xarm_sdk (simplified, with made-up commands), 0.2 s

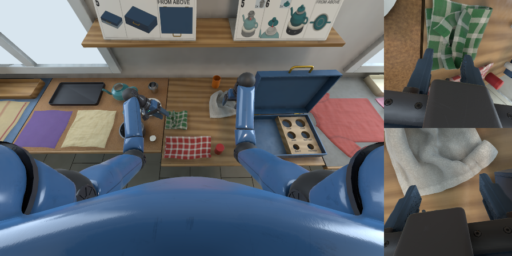R 608 -240 110, 21 0 -98, 0 -100 0, 90. L 544 172 69, 0 -59 -81, 0 -81 59, 43. Base. Head 0 63. Camera 94 0 784, 45 0 -89, 0 -100 0
right.set_servo_cartesian([608.1, -239.5, 109.8, -179.9, -12.1, 0.1])
right.set_gripper_position(810)
left.set_servo_cartesian([543.8, 171.5, 68.7, 144.0, 0.0, 0.1])
left.set_gripper_position(391)
base.move(0.0, 0.0, 0.0)
head.move(0.1, 63.0)

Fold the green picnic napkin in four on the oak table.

right.set_servo_cartesian([608.1, -239.8, 109.8, -179.8, -12.0, 0.2])
left.set_servo_cartesian([544.0, 175.5, 81.1, 150.0, 0.0, 0.1])
